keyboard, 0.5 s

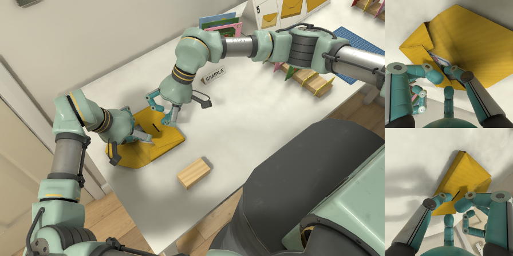R -88 669 458, -38 88 -28, -70 -47 -54, 10, tips 0 0 147, 17 10 108, -17 10 108. L -160 680 413, 37 88 28, -70 47 -54, 12, tips 0 -3 145, 17 -9 109, -17 -10 108. Base. Camera 1496, -1 84 54, 100 1 0

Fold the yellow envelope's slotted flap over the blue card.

R> d3 f3 w2 z7 L> a2 f10 s3 x1 thumb 0 2 1
